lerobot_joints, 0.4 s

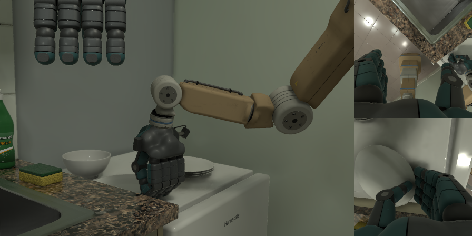R joints 15 30 89 21 -96 -127, 508 -451 882, 12 -15 -98, -62 76 -20, 2, tips 0 -14 180, 43 14 184, 14 14 184, -14 14 184, -43 14 184. L joints 87 -8 39 16 -117 123, 630 -74 1227, -1 0 -100, 0 -100 0, 156, tips 0 97 180, 43 -93 183, 14 -93 183, -14 -93 183, -43 -93 183. Torso joints 645. Camera 577 499 1203, -14 -98 -14, -99 14 2
{"right_j1.pos": 14.8, "right_j2.pos": 29.9, "right_j3.pos": 88.7, "right_j4.pos": 20.7, "right_j5.pos": -95.8, "right_j6.pos": -127.2, "right_grip.pos": 1, "right_thumb_x.pos": 0.0, "right_thumb_y.pos": -14.5, "right_thumb_z.pos": 180.2, "right_index_x.pos": 42.7, "right_index_y.pos": 13.6, "right_index_z.pos": 183.9, "right_middle_x.pos": 14.2, "right_middle_y.pos": 13.7, "right_middle_z.pos": 183.9, "right_ring_x.pos": -14.2, "right_ring_y.pos": 13.7, "right_ring_z.pos": 183.9, "right_little_x.pos": -42.7, "right_little_y.pos": 13.5, "right_little_z.pos": 183.9, "left_j1.pos": 86.8, "left_j2.pos": -7.9, "left_j3.pos": 38.6, "left_j4.pos": 15.8, "left_j5.pos": -117.2, "left_j6.pos": 123.4, "left_grip.pos": 100, "left_thumb_x.pos": 0.0, "left_thumb_y.pos": 96.6, "left_thumb_z.pos": 180.2, "left_index_x.pos": 42.7, "left_index_y.pos": -93.4, "left_index_z.pos": 183.4, "left_middle_x.pos": 14.2, "left_middle_y.pos": -93.4, "left_middle_z.pos": 183.4, "left_ring_x.pos": -14.2, "left_ring_y.pos": -93.4, "left_ring_z.pos": 183.4, "left_little_x.pos": -42.7, "left_little_y.pos": -93.4, "left_little_z.pos": 183.4, "t1.pos": 645.1}

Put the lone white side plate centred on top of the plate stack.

{"right_j1.pos": 12.8, "right_j2.pos": 28.6, "right_j3.pos": 96.6, "right_j4.pos": 13.0, "right_j5.pos": -97.4, "right_j6.pos": -125.6, "right_grip.pos": 0, "right_thumb_x.pos": 0.0, "right_thumb_y.pos": 8.9, "right_thumb_z.pos": 168.7, "right_index_x.pos": 42.7, "right_index_y.pos": 2.4, "right_index_z.pos": 179.5, "right_middle_x.pos": 14.2, "right_middle_y.pos": 2.4, "right_middle_z.pos": 179.5, "right_ring_x.pos": -14.2, "right_ring_y.pos": 2.4, "right_ring_z.pos": 179.5, "right_little_x.pos": -42.7, "right_little_y.pos": 2.4, "right_little_z.pos": 179.5, "left_j1.pos": 86.6, "left_j2.pos": -7.9, "left_j3.pos": 39.0, "left_j4.pos": 15.8, "left_j5.pos": -117.4, "left_j6.pos": 123.4, "left_grip.pos": 100, "left_thumb_x.pos": 0.0, "left_thumb_y.pos": 96.6, "left_thumb_z.pos": 180.2, "left_index_x.pos": 42.7, "left_index_y.pos": -93.4, "left_index_z.pos": 183.4, "left_middle_x.pos": 14.2, "left_middle_y.pos": -93.4, "left_middle_z.pos": 183.4, "left_ring_x.pos": -14.2, "left_ring_y.pos": -93.4, "left_ring_z.pos": 183.4, "left_little_x.pos": -42.7, "left_little_y.pos": -93.4, "left_little_z.pos": 183.4, "t1.pos": 645.2}
